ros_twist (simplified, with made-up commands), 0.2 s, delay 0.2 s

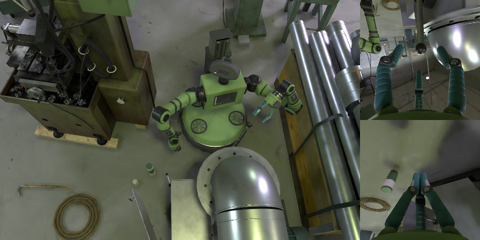R 277 -397 305, 7 -2 -100, 4 100 -1, 3. L 395 85 864, 42 -79 -46, 76 58 -30, 74. Camera 1004 -455 2234, -45 7 -89, 21 98 -3

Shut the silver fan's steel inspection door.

right_twist: {linear: {x: 0.000, y: 0.000, z: -0.011}, angular: {x: 0.00, y: 0.00, z: 0.00}}
right_gripper: {position: 0.007}
left_twist: {linear: {x: 0.000, y: 0.000, z: -0.006}, angular: {x: 0.00, y: 0.00, z: 0.00}}
left_gripper: {position: 0.074}
